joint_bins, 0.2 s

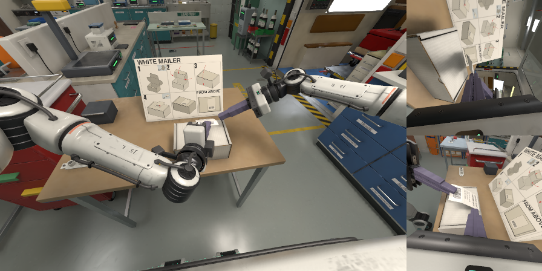R joints 85 52 -96 80 -39 53 -74, 563 -140 147, 15 80 -58, 98 -18 0, 0. L joints 90 11 -114 122 5 -86 27, 496 -69 169, 89 -34 -31, 32 0 95, 0. Torso joints 341. Base. Head -7 48. Camera 148 -10 508, 66 -9 -74, -13 -99 0

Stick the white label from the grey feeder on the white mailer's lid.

131 129 128 129 128 129 131 5 131 125 125 127 130 127 133 8 123 128 128 128 128 128
